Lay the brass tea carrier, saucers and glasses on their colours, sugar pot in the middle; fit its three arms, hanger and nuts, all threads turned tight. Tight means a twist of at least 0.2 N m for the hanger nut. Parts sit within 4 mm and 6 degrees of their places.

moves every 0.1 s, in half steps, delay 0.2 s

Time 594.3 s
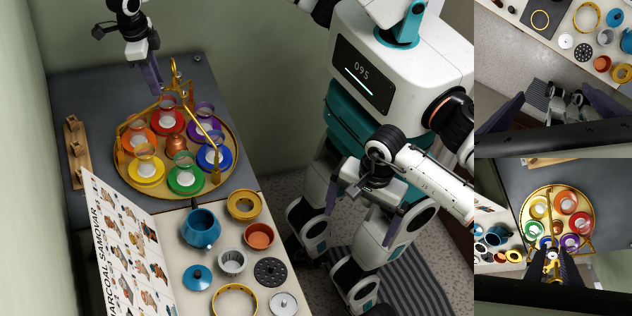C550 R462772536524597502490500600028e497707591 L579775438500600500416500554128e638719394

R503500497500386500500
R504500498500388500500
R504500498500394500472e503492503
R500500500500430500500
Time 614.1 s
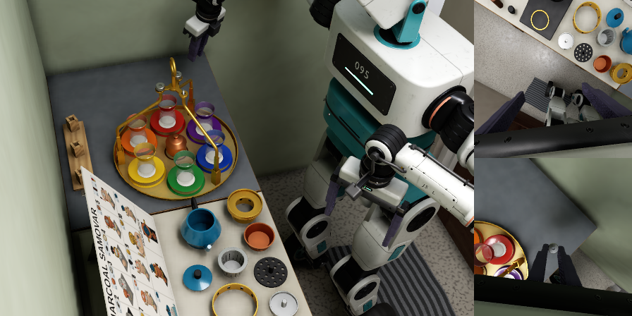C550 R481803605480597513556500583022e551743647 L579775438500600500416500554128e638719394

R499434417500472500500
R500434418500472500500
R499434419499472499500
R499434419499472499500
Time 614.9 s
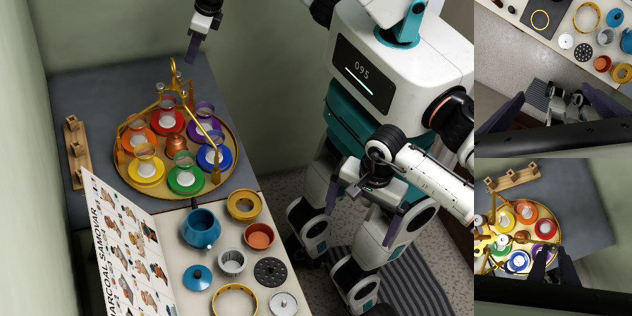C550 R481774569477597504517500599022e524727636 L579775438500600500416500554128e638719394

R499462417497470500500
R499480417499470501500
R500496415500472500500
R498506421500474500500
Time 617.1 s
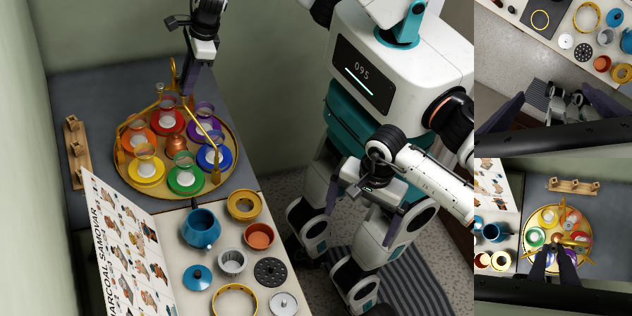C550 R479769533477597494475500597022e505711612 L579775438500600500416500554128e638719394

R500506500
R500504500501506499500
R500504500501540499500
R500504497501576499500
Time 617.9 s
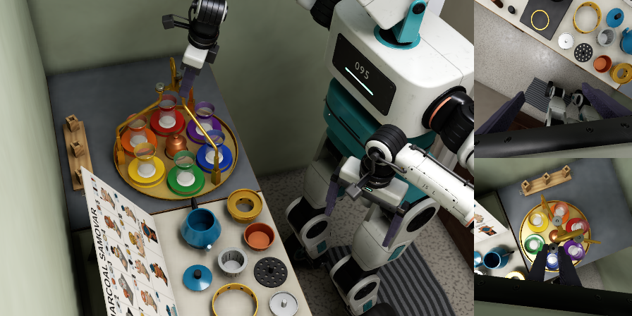C550 R479770533478597507529500596022e502707604 L579775438500600500416500554128e638719394

R497504497500596500500
R499504499500596500500
R499504499500596500500
R499504499500590500510
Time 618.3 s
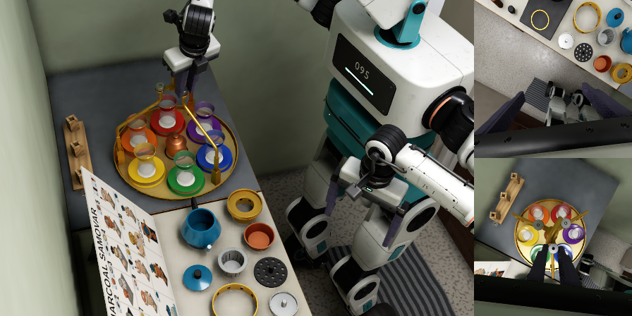C550 R479770532488597520585500553022e499703594 L579775438500600500416500554128e638719394

R499504499500560500506e498498487
R500504500499518501500
R503504500499460501500
R503504500500412500500
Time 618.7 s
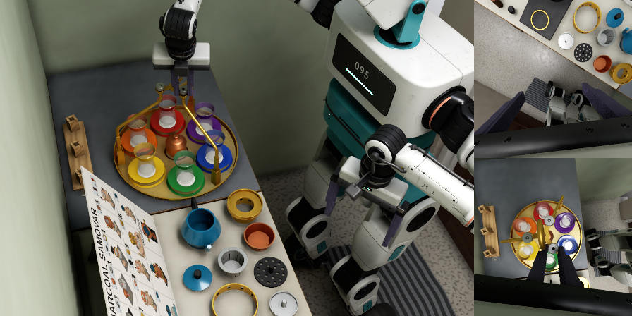C550 R478770532500597524600499503022e498703588 L579775438500600500416500554128e638719394

R503502500500390500500e507502534
R503500503500386500500
R502500504500386500500
R502502504500386500500e514520558
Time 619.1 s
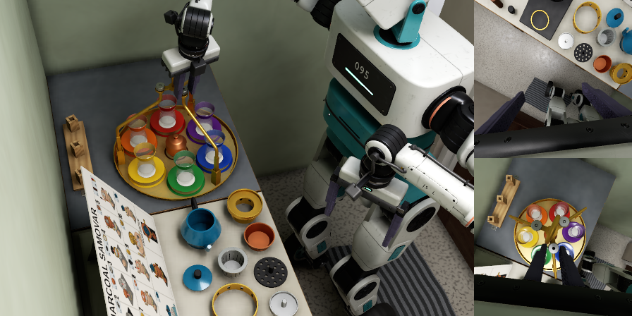C550 R479771532485597518578500563028e499703593 L579775438500600500416500554128e638719394

R502502504501386499500
R502500504501386499500
R500502503500386500500
R500502503500394500472e523524552
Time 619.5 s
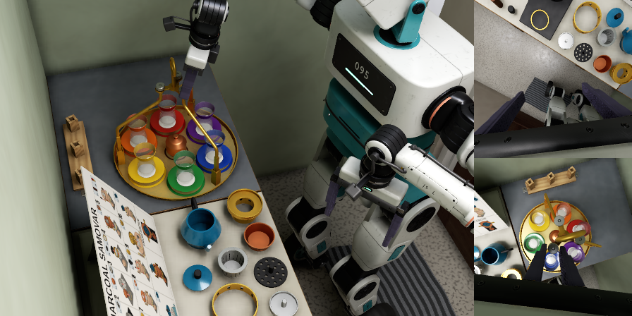C550 R479771533477597501503500600028e502708605 L579775438500600500416500554128e638719394

R500500503500430500500
R500500500500478500500
R501502499501538499500
R501502496501588499500
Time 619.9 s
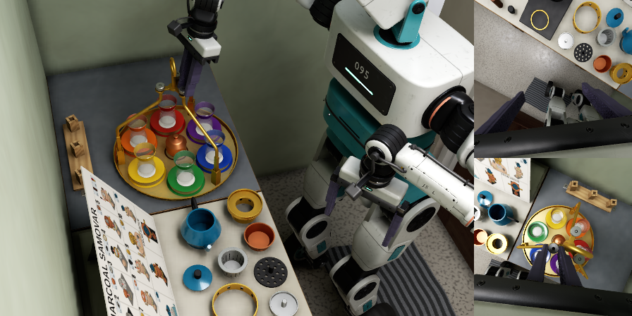C550 R479771534480597486443500582022e507713616 L579775438500600500416500554128e638719394

R501502496501610499500e477468443
R500502494500616500500
R498502496500616500500
R498502496500616500500e484476435
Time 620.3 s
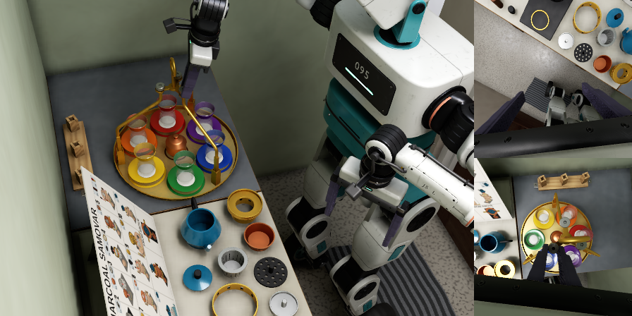C550 R480771533477597501504500600022e503709609 L579775438500600500416500554128e638719394

R498502496500618500500
R497502497500618500500
R496502499499616501500e493492461
R496502499499610501510
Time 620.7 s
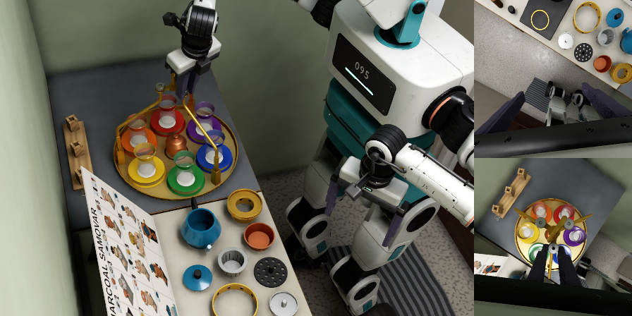C550 R479771532486597519580499560022e499704595 L579775438500600500416500554128e638719394

R497502497499576501506
R499502499
R501502501499466501500
R504502501499412501500e506496522
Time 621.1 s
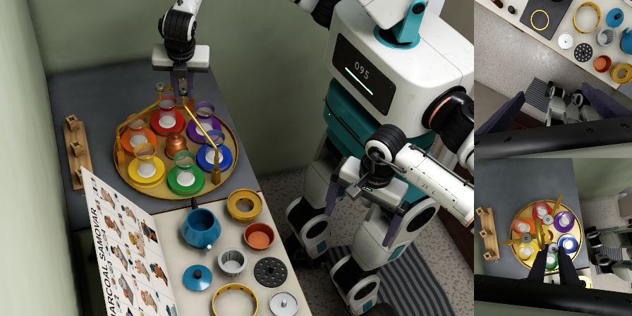C550 R478771532501597524600499498022e498703588 L579775438500600500416500554128e638719394

R504500501500386500500
R503498503500382500500
R502500504500384500500
R502500504500384500500e514516560
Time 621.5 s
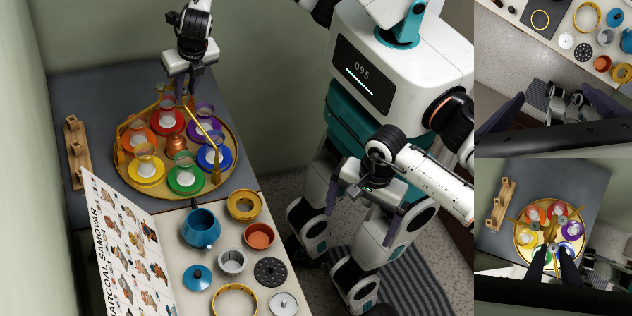C550 R479772532486597519581500559028e499703592 L579775438500600500416500554128e638719394

R502500504501384499500
R502498504501384499500
R499500504500384500500
R499500504500388500472e524526556
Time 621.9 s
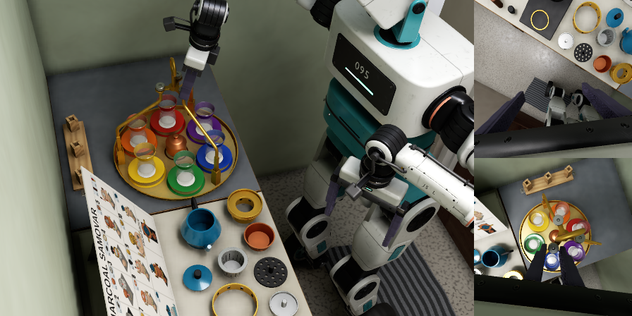C550 R480772533476597502507500600028e502708605 L579775438500600500416500554128e638719394

R499500504500424500500
R500500500500466500500
R500502500501490499500
R500500500
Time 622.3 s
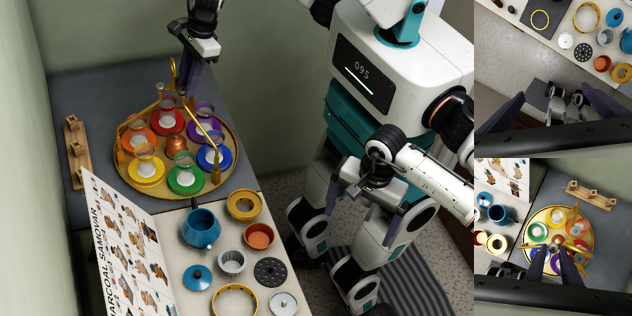C550 R479771534480597486444500583028e507713616 L579775438500600500416500554128e638719394

hold
hold
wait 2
R501500499500546500500
R503500497500592500500
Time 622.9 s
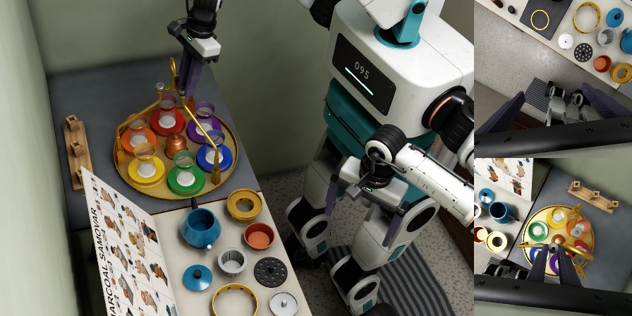C550 R479771534481597486442500581021e507714616 L579775438500600500416500554128e638719394

R500500494501612501500e477466440
R500500494500616500500
R498500496500616500500
R498502496500616500500e484476438
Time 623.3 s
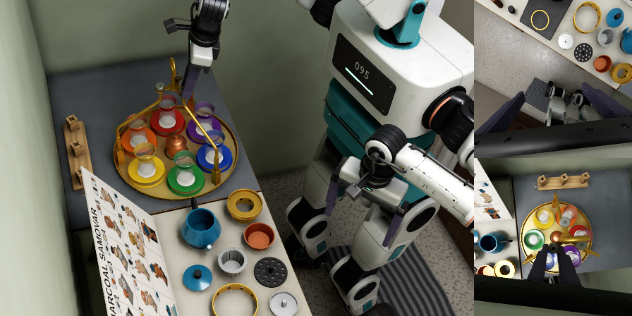C550 R480771533477597504515500599021e502708605 L579775438500600500416500554128e638719394

R496500496499618501500
R497500497499618501500e492486451
R496500499499616501500
R496500499499610501510
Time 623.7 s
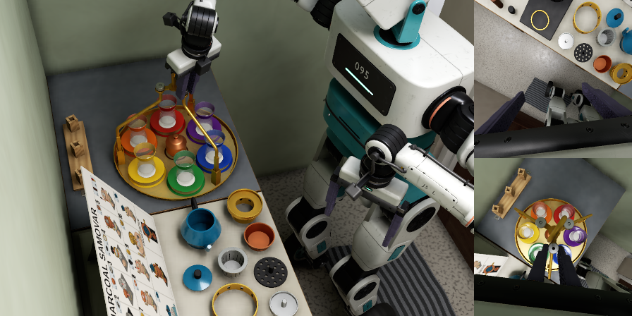C550 R479772532486597519580499560021e499704595 L579775438500600500416500554128e638719394

R496500499499576501507e498496484
hold
R503500500499464501500
R504500501500412500500
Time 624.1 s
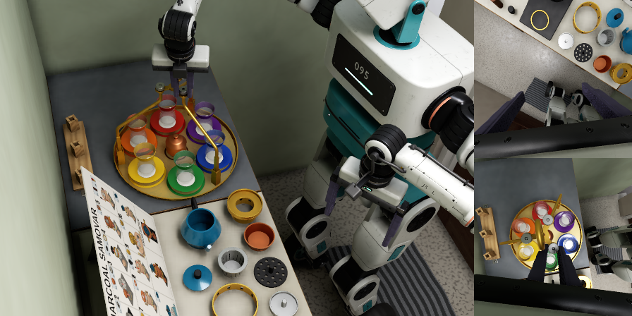C550 R478772532501597523600499498027e498703588 L579775438500600500416500554128e638719394

R504500501500388500500e505504532
R504500501500382500500
R502500504500384500500
R502500504500384500500e514516560
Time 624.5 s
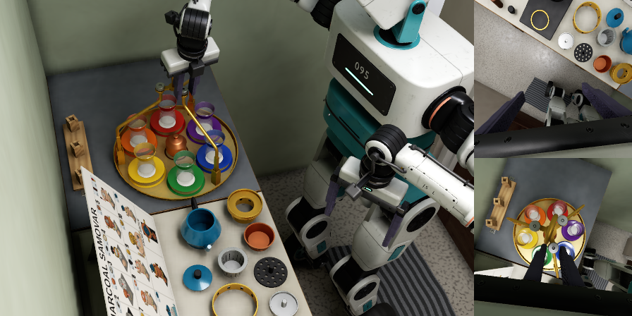C550 R479772532486597519581500559028e499704592 L579775438500600500416500554128e638719394

R502500504500384500500
R502500504501384499500
R500500506501384499500
R499500504500388500472e526524557
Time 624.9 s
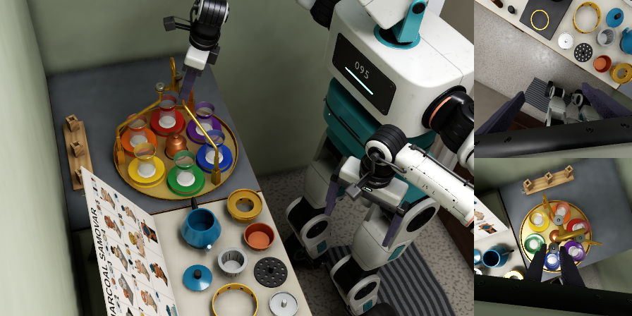C550 R480771533476597501507500600028e502708605 L579775438500600500416500554128e638719394

R499500504500424500500
hold
R500500497503532500500
R501500496501582501500
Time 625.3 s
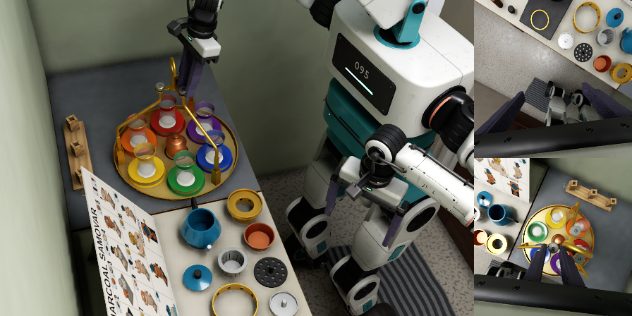C550 R479771534481597486444500583023e507713616 L579775438500600500416500554128e638719394

R501502496500608500500
R501502496500616500500e478468438
R498502496500618500500
R498502496500616500500
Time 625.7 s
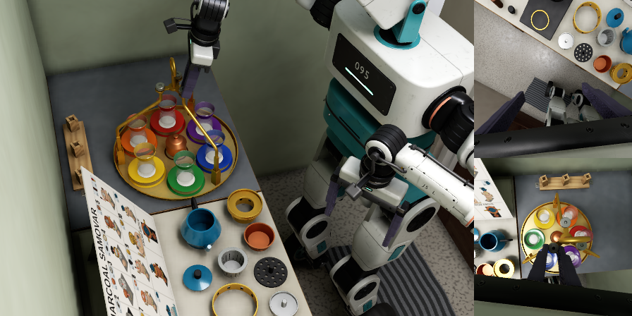C550 R480771533477597501502500600021e503710609 L579775438500600500416500554128e638719394

R497502497500616500500e487482444
R496502496499618501500
R494502497499618501500
R496502499500614500510e496492469
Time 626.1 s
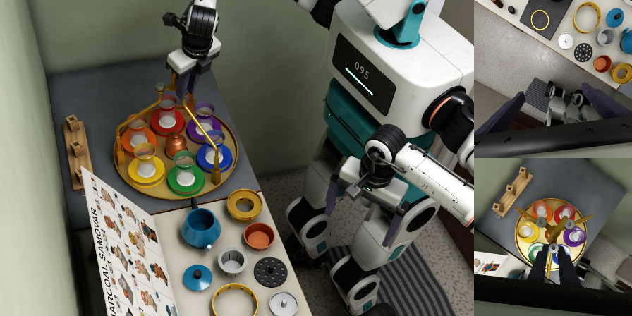C550 R479771532486597519578499562021e499704595 L579775438500600500416500554128e638719394

R497502500500580500507
R499500499500532503500
R501502501499470501500
R504502501499416501500
